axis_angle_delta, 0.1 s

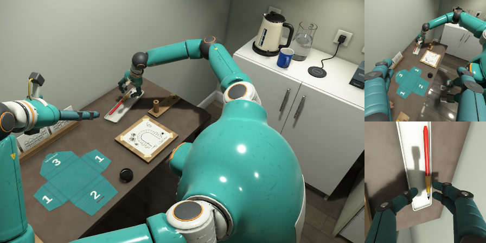R 598 -426 74, 37 -9 -92, 92 -6 38, 28, tips 0 -23 145, 12 22 147, -12 22 146. L 423 134 500, 13 -80 -59, -99 -15 -3, 126, tips 0 75 145, 12 -74 147, -12 -74 147. Base. Camera -18 533 999, 23 -67 -70, -93 -37 5

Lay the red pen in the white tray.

right position: -2.9 0.9 3.9; rotation: 0.09 -0.98 0.15 3.4; gripper: 2.9; thumb: 0.0 0.0 0.0; index: 0.0 0.0 0.0; middle: 0.0 0.1 0.0
left position: 0.0 0.0 0.0
base: 0.0 0.0 0.0
